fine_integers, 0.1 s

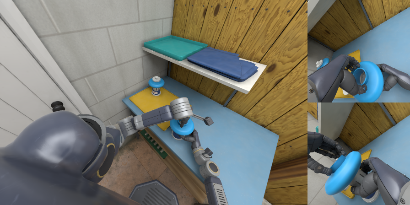R 465 72 72, 10 99 -9, 99 -10 1, 53, tips 15 12 124, 21 80 125, 3 81 125, -12 85 122, -28 80 109. L 468 73 164, 0 -1 -100, -100 -3 0, 61, tips 15 -9 124, 21 -85 125, 4 -86 126, -13 -86 122, -28 -88 110. Base. Camera 101 43 648, 59 37 -72, 53 -85 0
46527,7224,7178,-13535,-12288,-12425,5313,1543,1234,12443,2084,8030,12538,348,8063,12533,-1242,8509,12181,-2762,7956,10902,46760,7332,16394,22504,-21858,161,6099,1515,-938,12420,2122,-8510,12532,371,-8565,12571,-1271,-8576,12203,-2782,-8804,10962,0,0,0

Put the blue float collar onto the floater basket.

46520,7199,7192,-13528,-12232,-12417,3805,1801,5029,11441,2057,6102,12179,360,6945,12317,-1229,7903,12130,-2734,7690,10917,46834,7250,16431,25371,-18543,79,5944,1515,-1080,12422,2125,-8502,12531,374,-8615,12573,-1269,-8594,12203,-2774,-8802,10964,4,-3,-1
